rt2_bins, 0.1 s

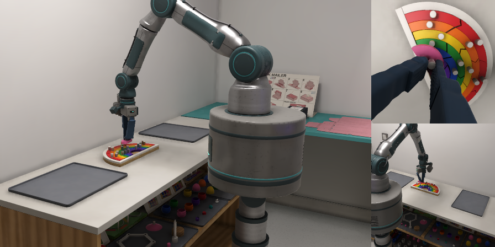R 544 -235 858, 0 1 -100, 56 -83 -1, 10. Base. Camera 86 1472 1332, 11 -97 -23, -99 -12 2

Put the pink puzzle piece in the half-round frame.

0 121 117 125 128 128 116 233 128 128 128
